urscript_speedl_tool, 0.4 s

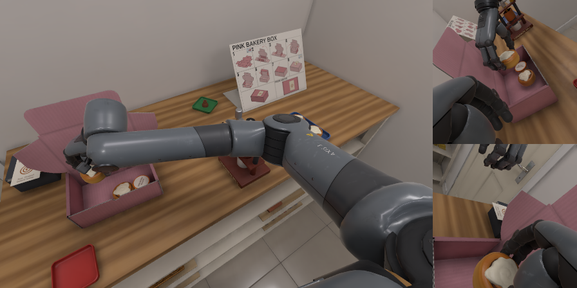R -328 442 320, -6 100 5, -96 -7 27, 55, tips 17 11 124, 27 83 125, 6 82 124, -13 40 65. L -548 391 223, -1 100 0, -79 -1 -61, 32, tips 16 -22 123, 26 -71 124, 6 -70 125, -15 -71 121. Base. Head -17 47. Camera 1467, 0 73 68, 100 0 0

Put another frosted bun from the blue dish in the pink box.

speedl(in_tool([0.073, 0.047, 0.105, 0.00, 0.03, -0.17]), a=5) # right
rq_move(113) # right
set_thumb([0.000, 0.000, 0.000]) # right
set_index([0.000, 0.000, 0.000]) # right
set_middle([0.000, 0.000, 0.000]) # right
set_ring([0.000, 0.000, 0.000]) # right
speedl(in_tool([0.000, 0.000, 0.000, 0.00, 0.00, 0.00]), a=5) # left
rq_move(172) # left
set_thumb([0.000, 0.000, 0.000]) # left
set_index([0.000, 0.000, 0.000]) # left
set_middle([0.000, 0.000, 0.000]) # left
set_ring([0.000, 0.000, 0.000]) # left
set_base([0.000, 0.000, 0.000])
set_head([0.00, 0.00])
